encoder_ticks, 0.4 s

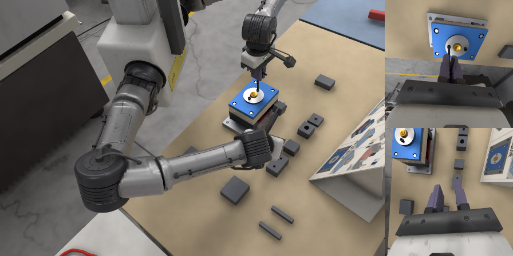R joints -21 114 18 119 143 -48 122, 430 -304 179, 16 63 -76, 97 -24 0, 26. L joints 102 9 -82 109 104 -95 -112, 373 -61 186, 0 0 -100, -55 -83 0, 4. Torso joints 243. Base. Camera 459 -827 967, -25 55 -80, 96 22 -15
1812,3349,2255,3406,3671,1503,3438,26,3204,2150,1114,3286,3233,963,770,4,243,0,0,2048

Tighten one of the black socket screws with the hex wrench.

1811,3349,2255,3407,3671,1504,3437,26,3196,2150,1127,3286,3228,949,640,0,243,0,0,2048
